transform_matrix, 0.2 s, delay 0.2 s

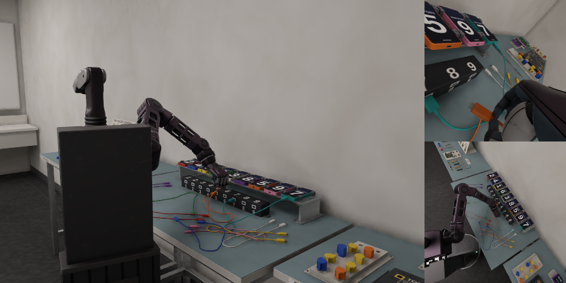R 210 -528 112, 1 -3 -100, -89 -46 1, 0, tips 14 31 90, 16 43 91, 6 37 53, -9 35 47, -18 35 43. Base. Camera -1090 164 569, 88 -44 -17, -45 -90 1
matrix: 0.461 -0.887 0.010 0.210 -0.887 -0.461 -0.033 -0.528 0.034 0.007 -0.999 0.112; gripper: 0.000; thumb: 0.014 0.031 0.090; index: 0.016 0.043 0.091; middle: 0.006 0.037 0.053; ring: -0.009 0.035 0.047; little: -0.018 0.035 0.043
base: 0.000 0.000 0.000

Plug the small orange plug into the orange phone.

matrix: 0.146 -0.989 0.005 0.192 -0.988 -0.146 -0.042 -0.605 0.043 0.001 -0.999 0.100; thumb: 0.016 0.045 0.082; index: 0.019 0.030 0.081; middle: 0.006 0.037 0.054
